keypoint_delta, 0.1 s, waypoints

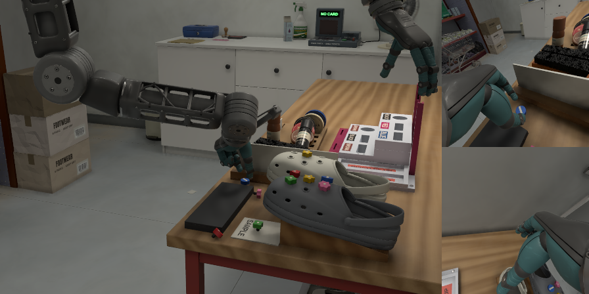R 374 192 999, 4 99 14, 51 10 -86, 96, tips 15 -12 123, 21 106 124, 4 106 125, -13 107 122. L 53 432 1117, 28 94 21, 49 4 -87, 17, tips 15 -24 124, 15 -69 125, 7 -43 74, -10 -40 66. Base. Camera 476, 0 32 95, 100 0 0

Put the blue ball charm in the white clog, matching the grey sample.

R500500500 L501517503502500495499499504t500500500i500500500m500500500r500500500 B500500500
